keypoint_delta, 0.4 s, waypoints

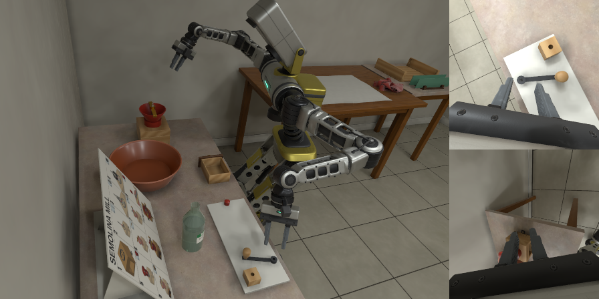R -179 612 1551, -43 85 -29, 71 52 47, 22. L 249 774 641, -1 91 -42, -95 12 29, 42. Base. Camera 856, 7 57 82, 99 -12 0

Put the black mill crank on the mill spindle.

R499500500502500499502500499 L506520498499478453506492488 B500500500
